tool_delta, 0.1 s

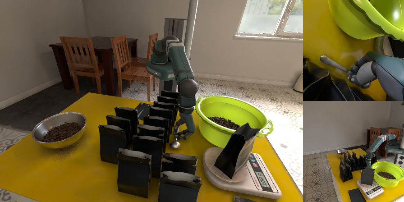R 131 473 508, -53 84 12, 73 52 -43, 0, tips 14 38 123, 21 47 124, 5 49 124. Camera 487, 1 50 87, 100 -3 0

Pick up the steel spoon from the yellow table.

R482509499497493501500t501502499i501502501m500502501
